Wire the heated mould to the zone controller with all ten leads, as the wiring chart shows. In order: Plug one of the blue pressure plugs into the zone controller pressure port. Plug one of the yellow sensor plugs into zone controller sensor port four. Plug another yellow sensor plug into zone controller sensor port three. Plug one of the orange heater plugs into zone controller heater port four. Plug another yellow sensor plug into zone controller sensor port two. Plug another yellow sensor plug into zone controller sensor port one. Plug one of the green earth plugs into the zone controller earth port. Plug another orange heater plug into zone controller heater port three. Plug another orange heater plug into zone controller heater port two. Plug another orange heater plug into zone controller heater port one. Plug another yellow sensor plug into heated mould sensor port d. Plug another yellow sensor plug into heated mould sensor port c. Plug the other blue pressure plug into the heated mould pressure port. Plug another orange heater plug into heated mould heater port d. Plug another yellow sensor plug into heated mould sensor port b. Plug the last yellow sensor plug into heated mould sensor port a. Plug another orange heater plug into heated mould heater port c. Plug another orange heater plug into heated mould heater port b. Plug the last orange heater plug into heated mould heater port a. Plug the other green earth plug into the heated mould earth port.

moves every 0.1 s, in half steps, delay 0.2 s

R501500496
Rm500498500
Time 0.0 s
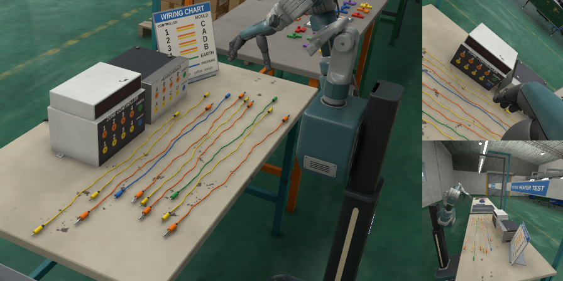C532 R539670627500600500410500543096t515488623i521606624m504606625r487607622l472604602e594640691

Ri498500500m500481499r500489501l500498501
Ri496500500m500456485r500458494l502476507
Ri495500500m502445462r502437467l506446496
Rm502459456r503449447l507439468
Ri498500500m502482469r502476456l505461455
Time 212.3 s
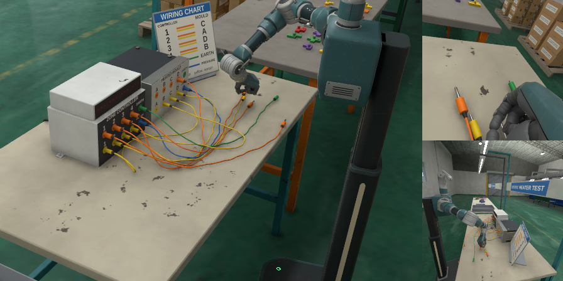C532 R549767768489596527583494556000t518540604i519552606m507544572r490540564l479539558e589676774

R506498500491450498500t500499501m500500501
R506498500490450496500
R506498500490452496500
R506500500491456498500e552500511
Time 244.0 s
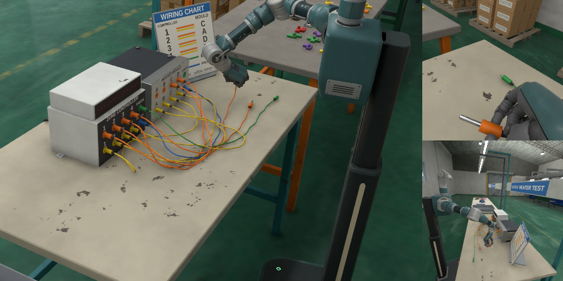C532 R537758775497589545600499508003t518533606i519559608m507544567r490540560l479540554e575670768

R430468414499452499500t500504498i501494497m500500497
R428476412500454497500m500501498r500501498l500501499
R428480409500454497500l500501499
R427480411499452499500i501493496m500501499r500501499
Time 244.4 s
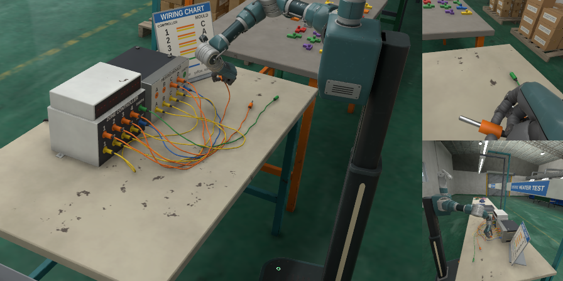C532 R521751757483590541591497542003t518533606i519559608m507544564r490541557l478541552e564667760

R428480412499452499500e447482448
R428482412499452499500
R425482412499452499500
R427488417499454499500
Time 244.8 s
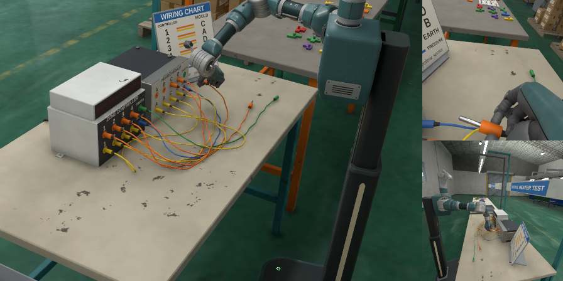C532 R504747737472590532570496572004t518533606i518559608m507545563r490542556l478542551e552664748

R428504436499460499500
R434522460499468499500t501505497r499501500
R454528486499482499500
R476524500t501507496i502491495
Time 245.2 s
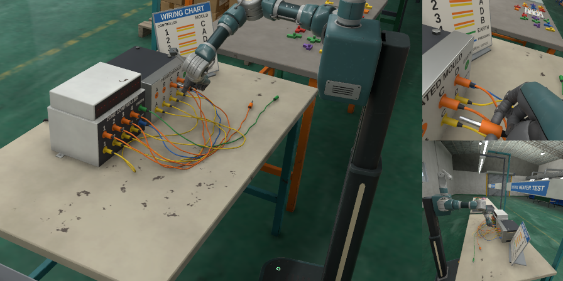C532 R488747723465591522545496589003t518533606i518559608m507545563r490542556l478542551e545664737

R490512505t500505497i501492496
Rt500504498i501493497
hold
hold
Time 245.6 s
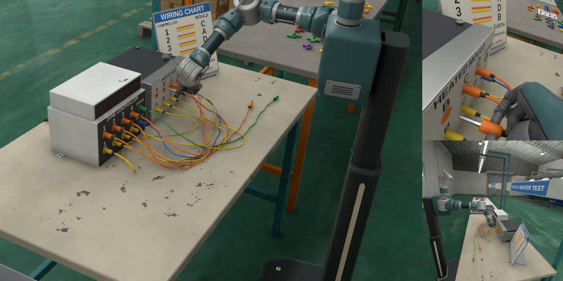C532 R484751724465591520543496590003t518533606i518559608m507545563r490543556l478542551e544666735

R492506501500504500500i501493496
R480512501499506499500
R480508501
R487500502
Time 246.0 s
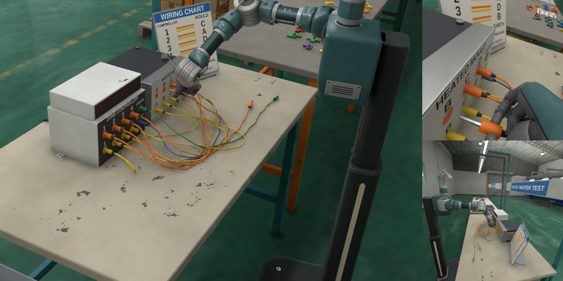C532 R482752724466592521545497589003t518533606i518559608m507545563r490543556l478542551e543668733

R492498503
R492498503
hold
hold
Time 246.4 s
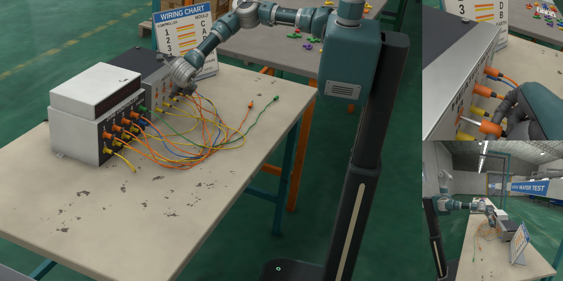C532 R480752725466592521545497589003t518533606i518559608m507545563r490543556l478542551e543669732

hold
R499498499t500507496i502490494
R494498500t501509495i503488493
R490500502t501510495i503487493
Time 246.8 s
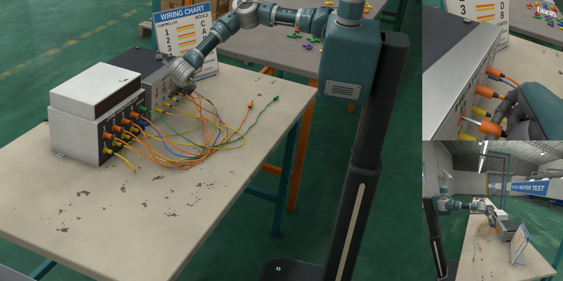C532 R479752725466592521545497589003t518533606i518559608m507545563r490543556l478542551e542669732

R487500502
R485498502t500513494i499485491
R482496503t501515493i496483489
R480498501t503517491i498481486
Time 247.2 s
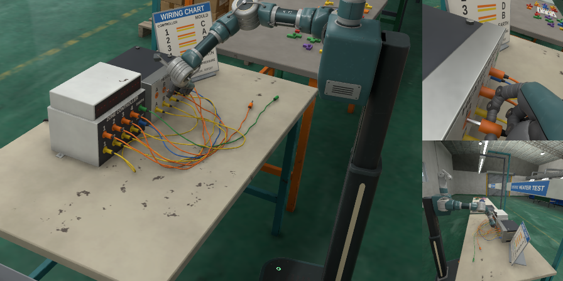C532 R477752727466592521546497589003t517534605i524558609m507545563r490543556l478542551e542670731

R479500500500500500500t505519489i503479485
R477498499t505521488i504477483
R472498499t506521489i506476483
R466498499e495518482
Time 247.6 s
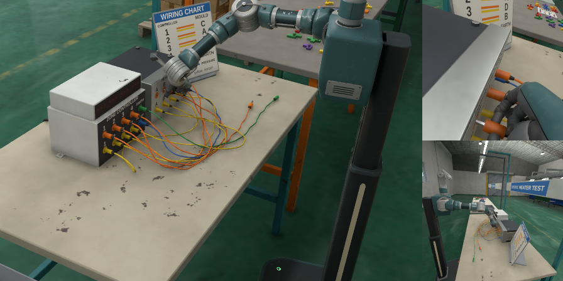C532 R474752727466592521546497589001t515536604i518559608m507545563r490543556l478542551e541671729

R466498499t506521489i506476483e496524486
R474498499
R480496498
R490496502
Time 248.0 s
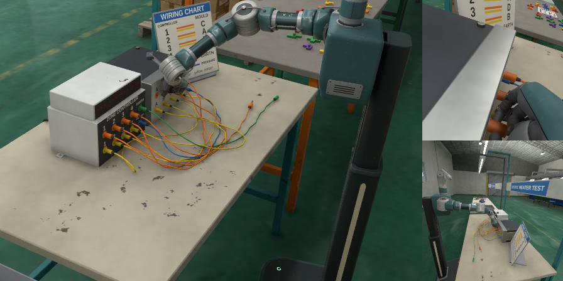C532 R472752728467592521547497588000t514538603i518561608m507545563r490543556l478542551e541674727

R499496504
hold
R496496502
hold
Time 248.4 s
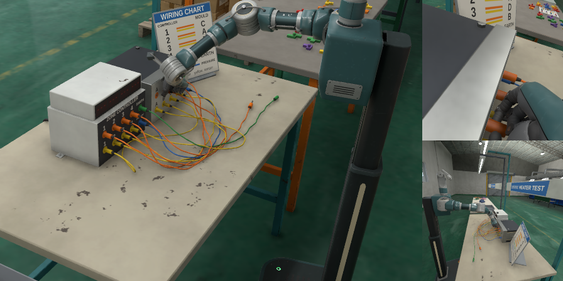C532 R472753728466592521546497589000t515538603i518560608m507545563r490543556l478542551e541674729

hold
R499496499t503510495i503486492
R503496497t500501500i500499500
R504496496t500499500i500501500
R507494495t500499500i499501500
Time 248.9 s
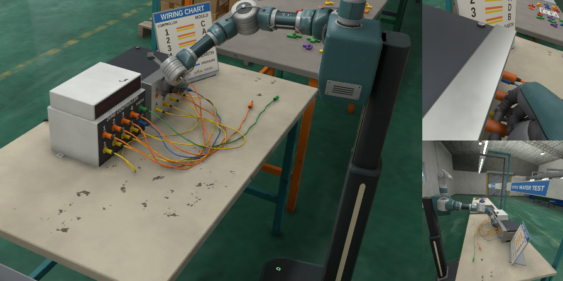C532 R472752728466592521546497589001t515536603i519561609m507545563r490543556l478542551e542673730

R512482495t500498501i500501499
R525468496500504500500t500497500i500501499
R558460504501520501500t500492502i499505499m500499504r500499502l500499503
R593466513503538503500t501492502m500499506r500498506
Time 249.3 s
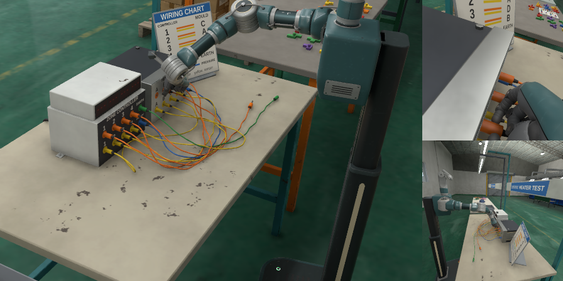C532 R474749728466592521547497588005t515534604i518563609m507545563r490543556l478542551e542670732

R609486522503550503500t502495501i500503499m500500506r500499505l501498506
R613506526501554501500t502499500i500500499m500500506
R615516527503556500500t501500500m500500506r500500502l500500503e528500541
R616516528504556501500r500500502l500500502e529496539
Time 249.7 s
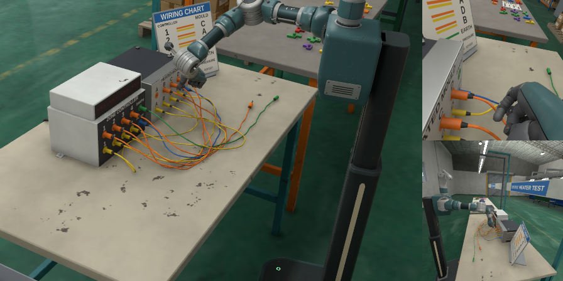C532 R496746733473591532573498569014t517527606i517567608m507544570r490541562l478539557e549669743

R616514528503558503500r500500502
R616518528501558501500r500500502e544504553
R615524530501556501500l501500501e547502550
R612526527503556500500r500500501e556508552
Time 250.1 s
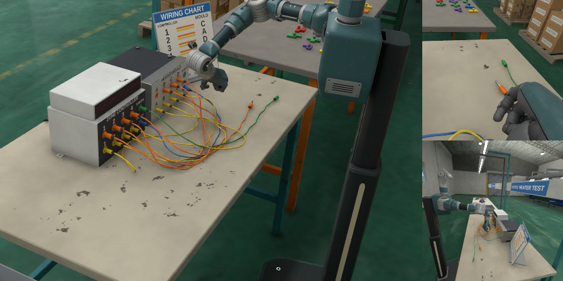C532 R521750740487590542594498533014t517527606i517567608m507544574r490541564l478539558e557668753

R609536527501556501500r500499501e558518549
R602548529501554501500e562524547
R583552530501548501500r500499501e558534538
R561556528501538501500e548536527
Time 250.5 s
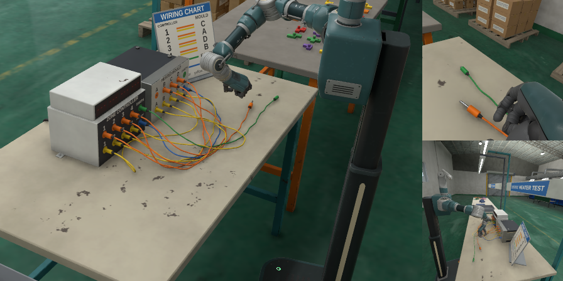C532 R544758747504589545600500493014t517527606i517567608m507544574r490540565l479539559e569671764

R535548521501522501500
R515532513
R506514505
R503504500
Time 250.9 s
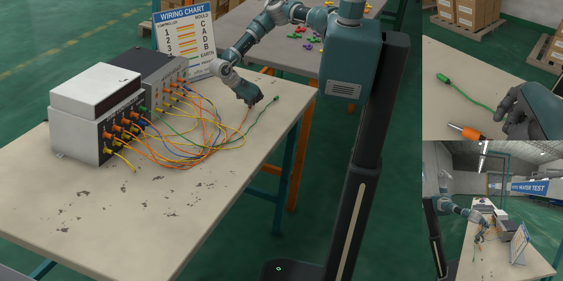C532 R553768752511589545597501475014t517527606i517567608m507544574r490540566l479539559e576677767

hold
hold
R506512508499500499500
R511524518
R515534522
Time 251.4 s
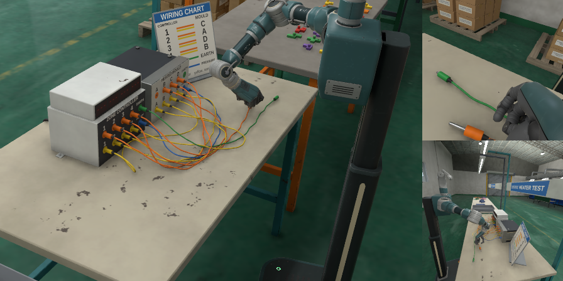C532 R553769753511589544597500475014t517527606i517567608m507544574r490540566l479539559e576678767

R512536519500502500500
R509530511
R504520504
R503510500
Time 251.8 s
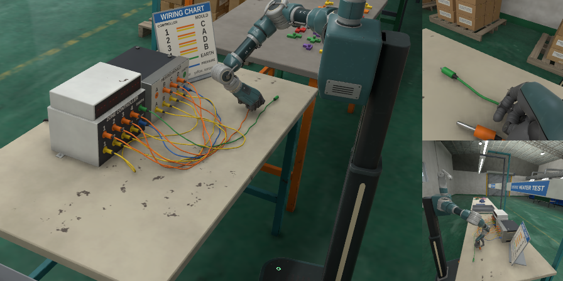C532 R556776758512589544597499474014t517527606i517567608m507544574r490540566l479539559e577681767

hold
hold
R501498499t500502500i500497500
Rt501504500i501495500
R500500500
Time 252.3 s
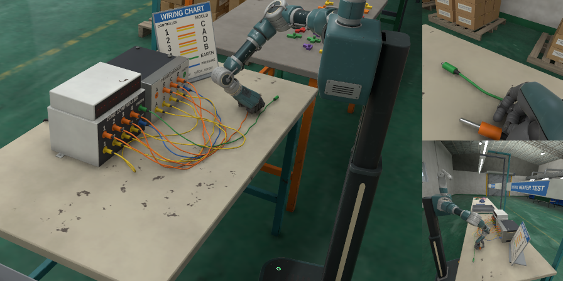C532 R556778758512589544597499474014t517527606i517567608m507544574r490540566l479539559e577682767

R501502499t501503500i501495500
Ri500495500
Rt500502500i500495500
R501500499t499497500i500498500
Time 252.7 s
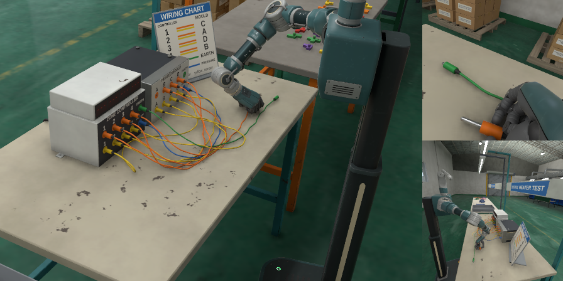C532 R556779758512589544597500474007t518531606i518561608m507544574r490540566l479539559e577682767

R501498499t500503499i501496498m500500499r500500499
R501484499t501509496i502492495m500500497r500500497l500500497
R496462496500496500500t501514494i502489493
R481432483500482500500m500500497r500500497l501500497
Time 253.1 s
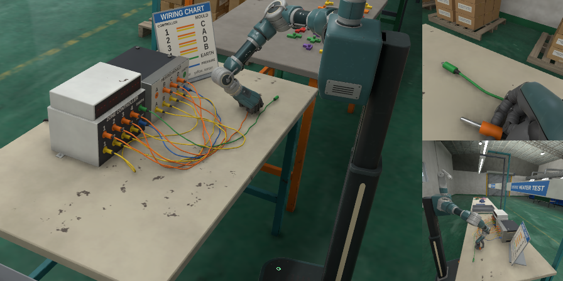C532 R556778758512589544597500474005t518531606i519558608m507544573r490540565l479539559e577682767

R463410470499466499500t501513494i502487493m500500497r500500497l501501498
R441414455499456499500m500500497l501501498
R426432445500452497500m500500497r500500497l500500498e441466467
R416448438500450497500m500500497l500500498
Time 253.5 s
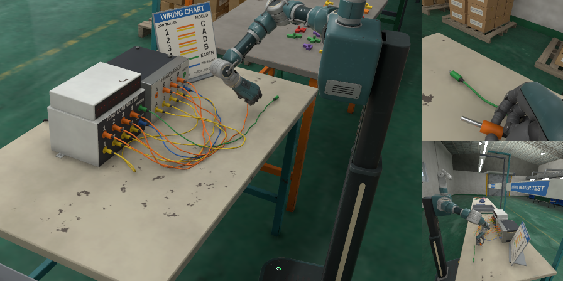C532 R550763754505590544600499491002t517534606i524558607m507544569r490540561l479540555e574674767

R410458436500450497500t505512493m500500497r500501497l500500498
R408468435499452499500
R407476433499452499500t506512493i494488493m500500497r500501498l500501498
R407480433499450499500t506510494i494489493m500501498r500501498
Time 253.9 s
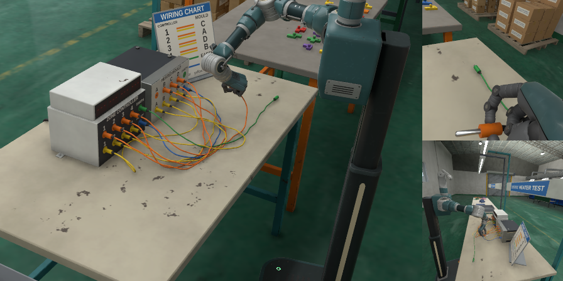C532 R531753741490590543596497528000t515535606i527556607m507544565r490540558l479540553e559669756

R405480432499450499500t506506496i495492495m500501498
R407480433499450499500t503506496i500493496r500501499l500501499
R407482433500450500500r500502499
R405484435499452501500t500508496i502491495
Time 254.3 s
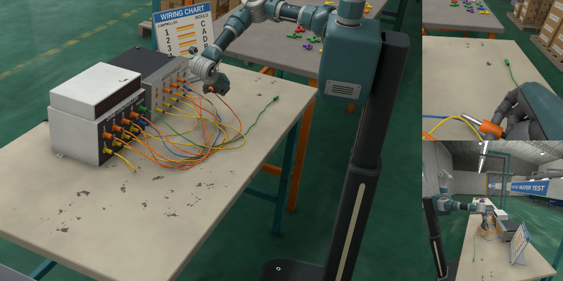C532 R510748726477591535579496561003t521534606i518558608m507545563r490541556l478541551e548667741

R406488438497452500500t499509496i502489494
R412504454499458499500t500510495i503488493
R425522476499468499500t500512494i503487492
R450530493499482501500i502486492
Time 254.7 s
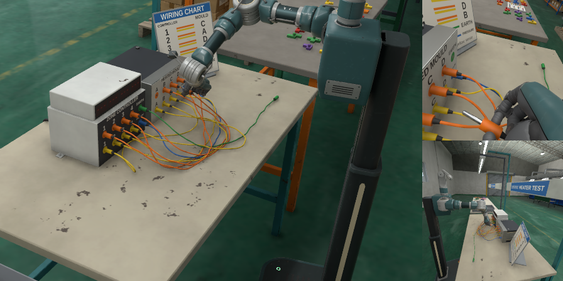C532 R489745713467591524553496585003t520534605i518559608m507545563r490543556l478542551e541666728

R473524503i499485491
R492512503
R500504500500500500500t502510495i497488493
hold
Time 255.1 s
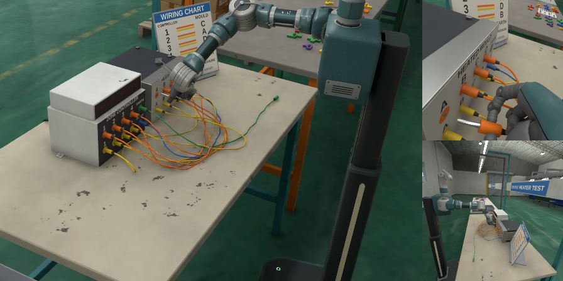C532 R478750711464591520543497590003t519534606i521558608m507545563r490543556l478542551e539669724

Ri502489494
R500500500
R490506502500500497500
R480510504498500496500
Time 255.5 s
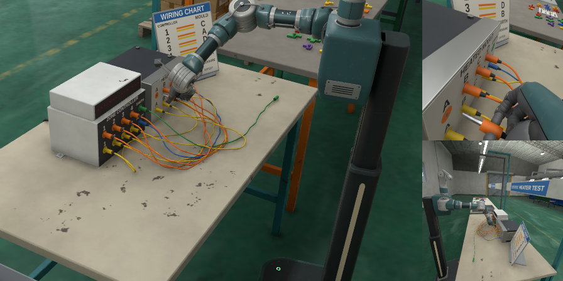C532 R478751711465591520543497590003t520534606i518558608m507545563r490543556l478542551e539669724

R482506503
R487500502
R492498503
R492498503
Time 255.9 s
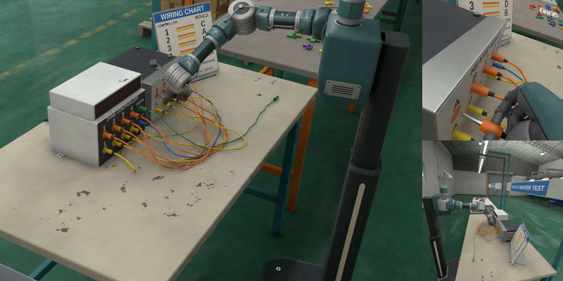C532 R475752712466592519543497590003t520534606i518558608m507545563r490543556l478542551e539671722

hold
hold
R501500499i503488493
Rt501511495i503487493
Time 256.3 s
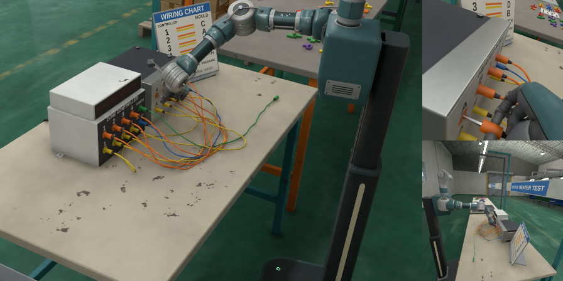C532 R473752713466592519543497590003t519534606i518558608m507545563r490543556l478542551e538671721

hold
Rt500512494i498485490
R501496493500498500500
hold
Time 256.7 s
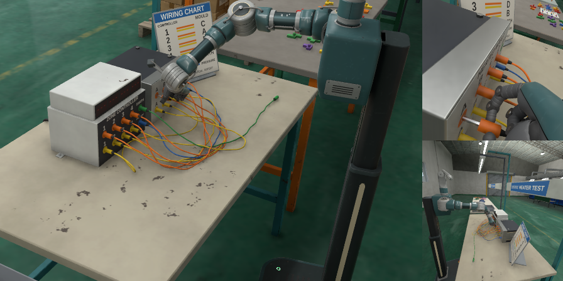C532 R474753714467592520543497590003t520534606i528558609m507545563r490543556l478542551e539672722

hold
R501500501t503512495i503487492
hold
hold
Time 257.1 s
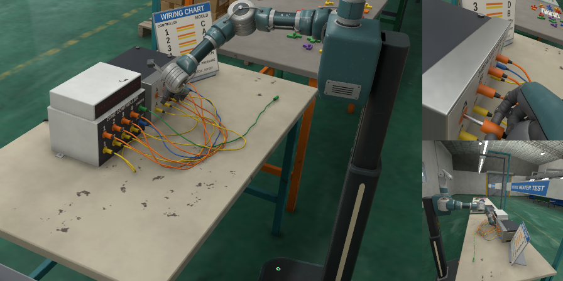C532 R473752713466592519542497591003t519534605i518558608m507545563r490543556l478542551e538671721

hold
R499498499t503514493i504484489
R494500500t503521488i505478483
R487500502t504522488
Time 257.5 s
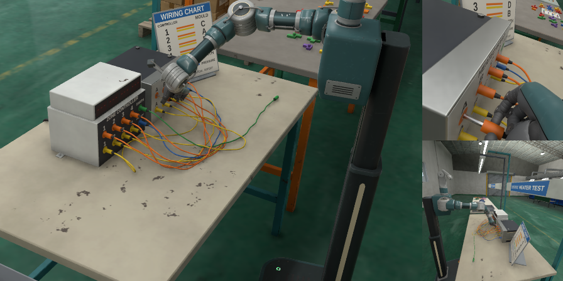C532 R473752713466592519542496591003t519534605i518558608m507545563r490543556l478542551e538671721

R483500507t504523487i506477482
R482498505
R475498507
R469500505
